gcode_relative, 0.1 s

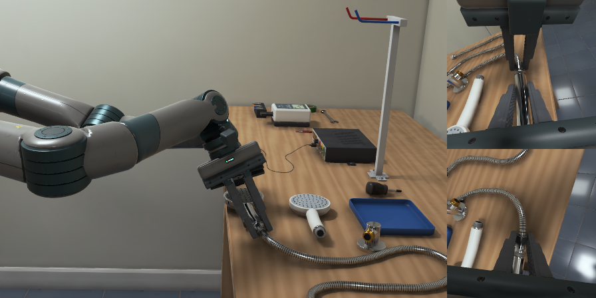R 772 -404 33, 40 -31 -86, -91 -4 -41, 21. L 774 -332 25, 15 -86 -49, -96 0 -28, 25. Camera 495 -1458 529, 18 94 -29, 98 -17 4

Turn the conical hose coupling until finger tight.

T1 G91 G1 X0.5 Y-0.3 Z-0.5 A0.2 B5.3 C-1.1 S0.0
T2 G91 G1 X0.1 Y-0.3 Z-0.1 A0.0 B0.0 C0.0 S0.1
